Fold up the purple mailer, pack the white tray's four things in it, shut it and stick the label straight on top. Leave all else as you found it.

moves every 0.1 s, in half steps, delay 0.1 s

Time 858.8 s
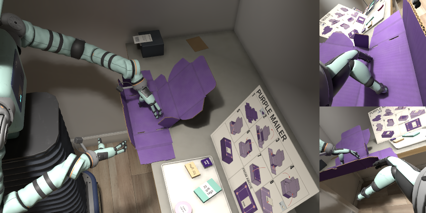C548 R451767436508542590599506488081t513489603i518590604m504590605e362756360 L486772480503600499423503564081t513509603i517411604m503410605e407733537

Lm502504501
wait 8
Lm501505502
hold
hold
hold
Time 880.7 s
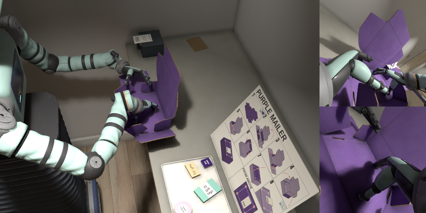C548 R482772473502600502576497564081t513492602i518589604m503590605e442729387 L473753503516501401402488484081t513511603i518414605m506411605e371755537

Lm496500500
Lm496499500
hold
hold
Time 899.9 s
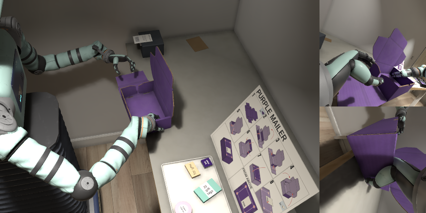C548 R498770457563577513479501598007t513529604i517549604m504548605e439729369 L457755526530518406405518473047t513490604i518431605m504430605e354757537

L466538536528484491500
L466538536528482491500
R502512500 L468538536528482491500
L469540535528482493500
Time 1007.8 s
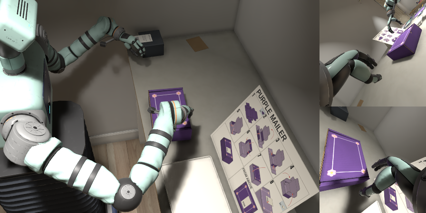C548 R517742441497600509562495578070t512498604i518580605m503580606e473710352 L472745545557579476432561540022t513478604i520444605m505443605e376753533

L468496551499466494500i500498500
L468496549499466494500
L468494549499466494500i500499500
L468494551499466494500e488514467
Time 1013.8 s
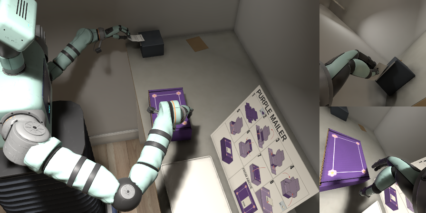C548 R516742441497600509562495578070t512498604i518580605m503580606e473711352 L458749581575562525439578487000t513465604i519455605m505457605e365759516

L459452490e469494500
L451446489
L439444486
L434444485
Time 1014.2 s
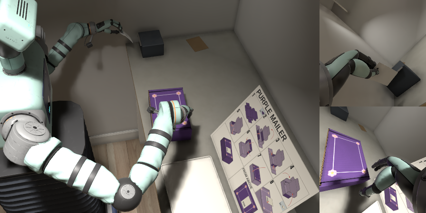C548 R516742441497600509562495578070t512498604i518580605m503580606e473711352 L446737578574562525439578487000t513465604i519455605m505457605e354756517

L455464489
hold
hold
L500498498
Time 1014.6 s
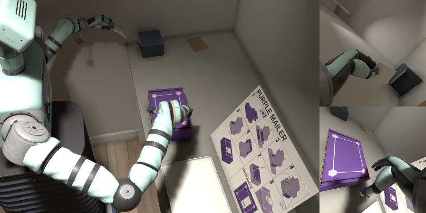C548 R516742441497600509563495578070t512498604i518580605m503580606e473711353 L441733577575562525439578487000t513465604i519455605m505457605e348754517

B499499500
B491496500
R496496497 B479489500
B469484501
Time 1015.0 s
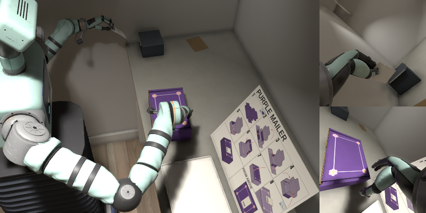C548 R515743440497600508563496578070t512498604i518580605m503580606e472711351 L440734576574562524439578486000t513465604i519455605m505457605e347754515

B468484501
B476488500
hold
hold
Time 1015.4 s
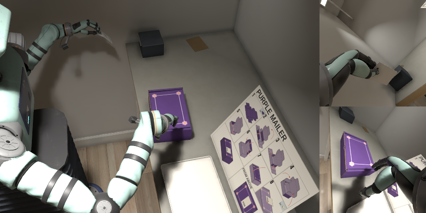C548 R502741429498600509562494578070t512498604i518580605m503580606e461711343 L425731565575561525440579487000t513465604i519455605m505457605e336754506

hold
hold
hold
hold
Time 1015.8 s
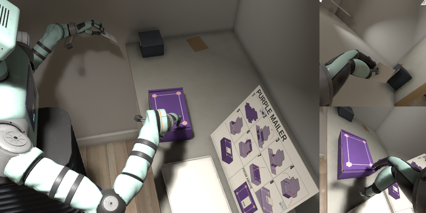C548 R506743432497600508562496578070t512498604i518580605m503580606e461711343 L430734568574562524439578486000t513465604i519455605m505457605e336754507

hold
hold
Lt500489496i500504499
hold
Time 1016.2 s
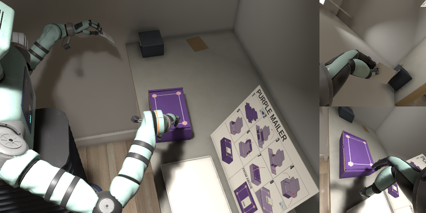C548 R504742431497600509562495578070t512498604i518580605m503580606e461711343 L428733567575562525439578487000t513465604i519455605m505457605e336754507

R504498509t500506501i500497500m500497500 L506496489
R522500535t500512501i500491500m500491500 L529496457
R544506559t500513501i500489500m500489500 L552498431500502498500
R553510571t500510500i500489500m500488500 L564498423500504498500e538522471
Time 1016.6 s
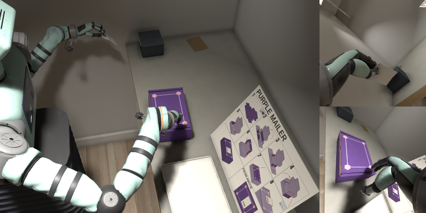C548 R508743437497600509562495578057t512505605i517575606m504575606e463711347 L433733561575562525440579487000t513465604i520455605m505457605e338755505

R549508564498500498500t500509500i500489500m500488500 L568498421e528514483
R526502536t500508500i500488500m500487500 L564498421500504500500e522508492
Rt500509500i500488500m500487500 L560496420500504498500e526508491
Rt500510500i500494500m500494500 L561496418500504498500e535510488
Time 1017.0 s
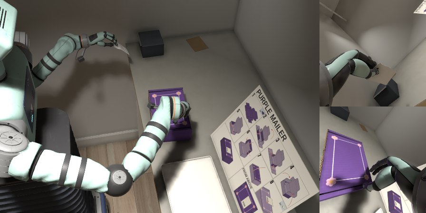C548 R516745448497600508562496578032t512516605i517561606m504560606e466710363 L448734544575561523440579488000t513465604i520455605m505457605e345759500

R497496495t500505500i500494500m500495500 L563498418500504498500e541512488
Rt500506500 L564498421e545512488
Rt501505499i500496499m500497499 L564500423500504500500e547510487
Rt500503499i500499499m500499499 L564500423500504500500e549508487
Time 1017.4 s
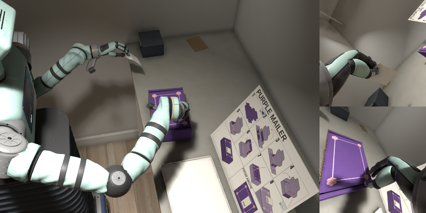C548 R516745447498600508562495578016t512524605i517553605m504553606e466710363 L464734525577560522440580490000t513465604i520455605m505457605e356762495

L562498422500504498500e551506488
L562498422e553504488
L562498422500504500500e555502490
L562498420e558500493
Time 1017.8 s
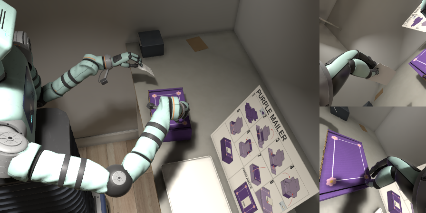C548 R516745447498600508562495578015t512526604i517553605m504553605e466710363 L479734508578560520441580491000t513465604i520455605m505457605e368763492

L564500423500504498500e560498495
L563500425e560494495
L562498422e564490496
L558498420500504500500e564488498
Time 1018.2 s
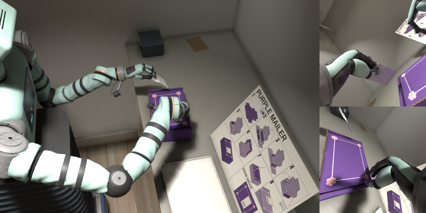C548 R516745447498600508562495578015t512525604i517553605m504553605e466710363 L492735493578559519441581492000t513465604i520455605m505457605e378762490

L554502421e562486498
L541504424e550488495
L526506428e538488491
L516510430e532490492
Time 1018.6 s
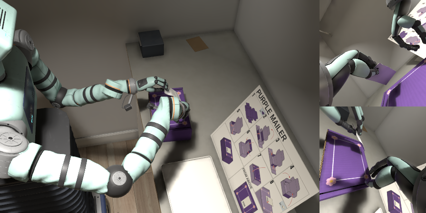C548 R516745447498600508562495578015t512525604i517553605m504553605e466710363 L503736476579559518441581493000t513465604i520455605m505457605e390760489

L510510439e526492493
L504504466e515494497
L500498490500502500500
hold
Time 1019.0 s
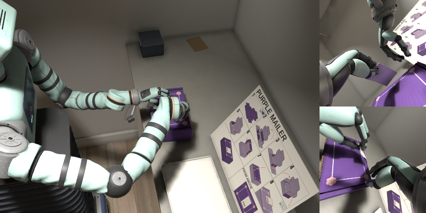C548 R516745447498600508562495578015t512525604i517553605m504553605e466710363 L506738465579559518441581493000t513465604i520455605m505457605e395758487

hold
hold
hold
L498498502
L497498504
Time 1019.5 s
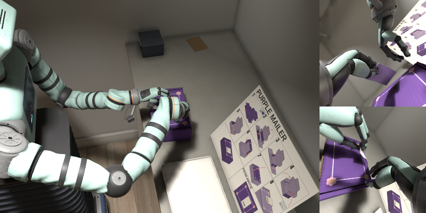C548 R516745447498600508562495578015t512525604i517553605m504553605e466710363 L506738465579559517441581493000t513465604i520455605m505457605e395758487

hold
Lt500490496i499505498m499506497
hold
hold
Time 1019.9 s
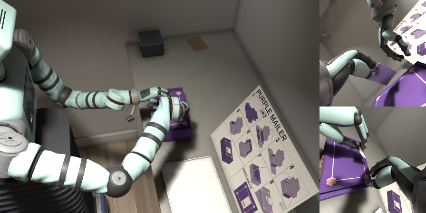C548 R516745447498600508562495578015t512525604i517553605m504553605e466710363 L506738466579559517441581493000t513465604i520455605m505457605e395758488

L494508501500508498500e499500528
L489526504500518498500e494498564
L484534507501516496500t500493498i499504499m500504498e486498564
L478532506500508492500t500493497e479500543
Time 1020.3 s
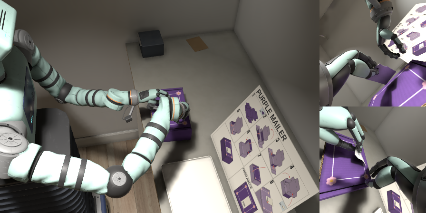C548 R516745447498600508562495578015t512525604i517553605m504553605e466710363 L504742466581558511442581498000t513465604i520455605m505457605e394758494

L478528500500504490500e476504520
L480526498500502492500i499503498e475508503
L484522499499500494500e482506499
L488520500t500493498e487502502
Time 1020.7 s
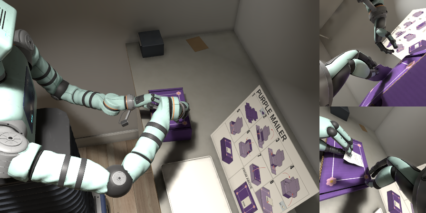C548 R516745447498600508562495578015t512525604i517553605m504553605e466710363 L500748466584553509447585500000t513465604i520455605m505457605e388759500

L490518500501500496500e493500507
L488518500501500496500e494500509
L490512500501500496500e497500507
L496504501
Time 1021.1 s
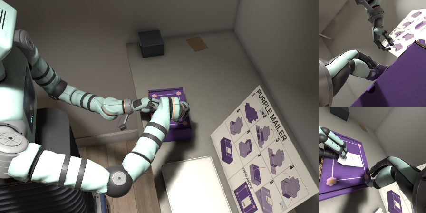C548 R516745447498600508562495578015t512525604i517553605m504553605e466710363 L498753466586550509450586500000t513465604i520455604m505457605e386759501

hold
hold
hold
hold
R495506527
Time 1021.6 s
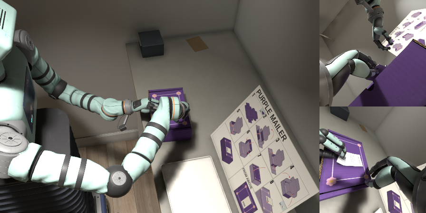C548 R516745447498600508562495578015t512525604i517553605m504553605e466710363 L498753466586550509450587500000t513465604i520455605m505457605e386759501

R492514553
R490518563
R488518563
R488518563
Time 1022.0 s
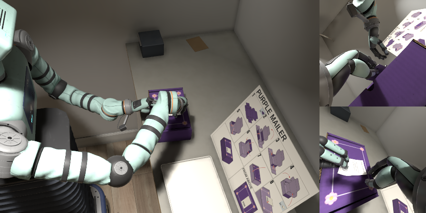C548 R515749460497600508562496578015t512525604i517553605m504553605e466711374 L498753466586550509450587500000t513465604i520455605m505457605e386759501

R491518557
R493520535
R496520509
R496518499
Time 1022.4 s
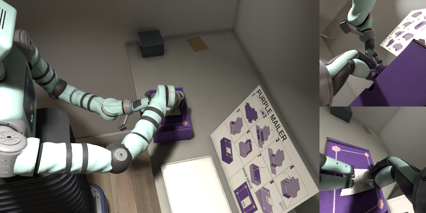C548 R513754468497600508562495578015t512526604i517553605m504553605e464712382 L498753467586550509450587500000t513465604i520455604m505457606e386759501

R498516498
R498512498i500501500
Rt501507498i500497499m500498499
R500502498t502513496i500492498m500495499 Lt501491497i499503499m500506497
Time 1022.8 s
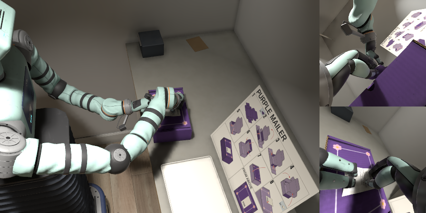C548 R513755468498600508562495578014t512527604i517553605m504553604e464713383 L498753466586550509450587500000t512465604i520456604m505457606e386759501

R498492498t503519493i500488496m500494498
R489486496m500495499
R478484496t499489504i500506503m500504502 Lt501490496
R478494496
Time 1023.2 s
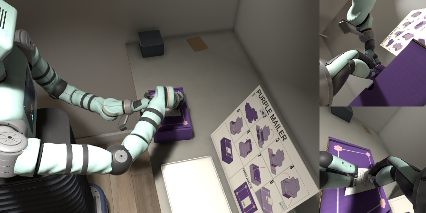C548 R512754468498600508562495578000t514539600i518546603m504547603e464713382 L498754467586550509450587500000t512465604i520456604m506457606e386759501

R484504497 Li499504499
R492512498i500502500 Lm499506497
R496516499
R498514500 Lt501489496
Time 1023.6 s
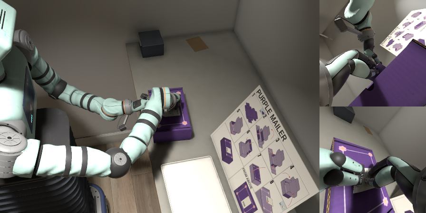C548 R510755468498600508562495578013t513527604i518552605m504553605e464714380 L498753466586550509450587500000t512465604i519456605m505457606e386759501

R498512498
Rt499498500
Rt499498501
Rt499497501 Lt501491497i499503499m500505498
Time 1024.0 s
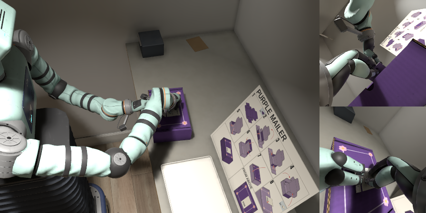C548 R510755468498600508562495578013t513527604i518552605m504553605e464714380 L498754466586550509450587500000t512466604i519456605m505457606e386759501

Lt500497499i500501499m500502499
Lt500501500i500499500m500499500
Lt500501500i500498500m500498500
Lt500502500i500498500m500497500
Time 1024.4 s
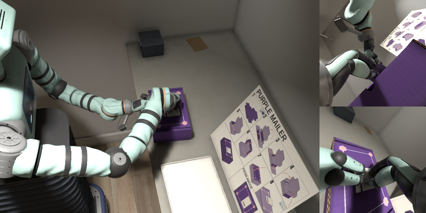C548 R510755468498600508562495578013t513527604i518552605m504553605e464714380 L498753466586550509450587500000t512467605i519455605m505456606e386759501

Rt499496501m500501501 Lt500502500i500497500m500497500
Lt500505500i500494501m500493500
Rt498496501 Lt500508500i500493501m500491500
Rm500501502 Lt500509499
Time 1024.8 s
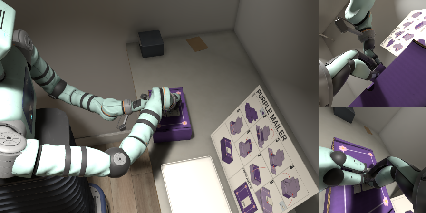C548 R510755468498600508562495578013t513527604i518552605m504553605e464714380 L498753466586550509450587500007t512471605i519451605m505451606e386759501

Rt498495501 Lt500508499
Li501498500
Lt500508501
Lt500508501m500500499
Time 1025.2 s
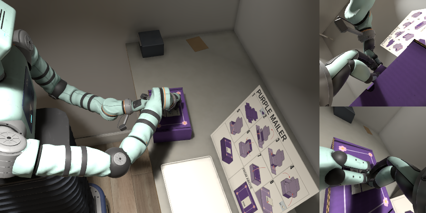C548 R510755468498600508562495578013t513526604i518552605m504552605e464714380 L498753466586550509450587500016t513474603i520446605m505445606e386759501

Rt498495501m499502502
L498498500t500508502
hold
L498496500t500508502
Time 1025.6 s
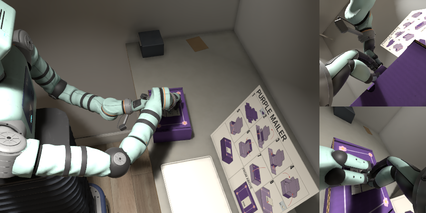C548 R510755468498600509562494578013t513526604i518552605m503552605e464714380 L498753466586549509450587500017t513476604i520446606m505446605e386759501

Rm500503501
L498498498
L490498498
Rm501503502 L482498497
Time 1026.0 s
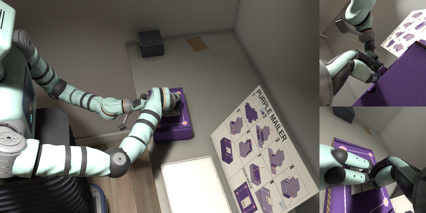C548 R510755468498600508562495578013t513527604i518552605m503552605e464714380 L497752466586549509450587500019t513478604i520446606m505446605e385759501

L478498498t499505501
Rt498494501m501503502 L480498498t499504501
Rm500504502 L480500498
R498510498 L480498500t500502501
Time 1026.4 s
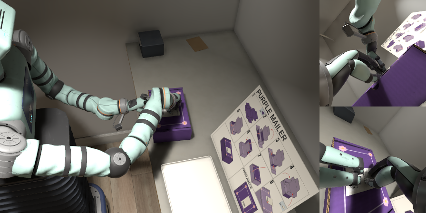C548 R510755468498600508562495578013t513527604i518552605m504552605e464714380 L493752466586550509450587500020t512479605i520446606m505446605e382760501

R498502498 L483488513
R496492497 L484476528t500501500
R484488497t498495501 L487470538t500497499
R468484496t500501500m500501500 L487470546t500496499e490488543
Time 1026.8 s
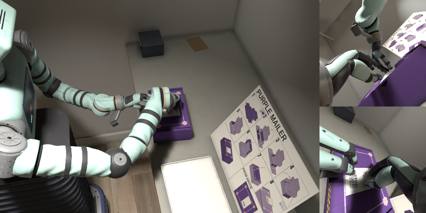C548 R509754468498600508562495578019t511522605i518552605m504555607e464714380 L490749470586550509450587500022t512480606i520446605m505446605e379760504

R456488494t501504499m500498499 L486470562t500496499e489482555
R452494495t502505499 L489470577e486476562
R464502495m500498499 L492472584e484472562
R480512496 L492472584e484470562
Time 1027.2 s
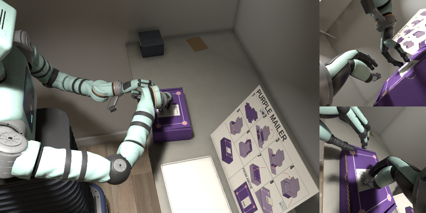C548 R501752467498600508562495578016t512525605i518552605m504554606e464716375 L488743485586550509450587500018t512476604i520446606m505446605e376756516

R492518498 L494474584e482468560
R498516500 L495474578e484468552
R498510498 L495482546e490478531
R498508498 L497494514
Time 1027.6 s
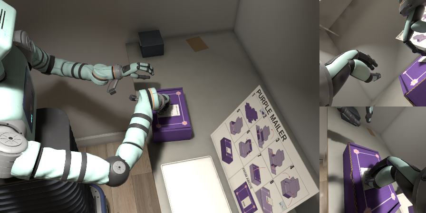C548 R499755466498600508562495578014t512526604i518552605m504553605e463717375 L486738502586550509450587500017t512476604i520446606m505446605e371748530

R498496498
R498486498
R500484500
R498488500
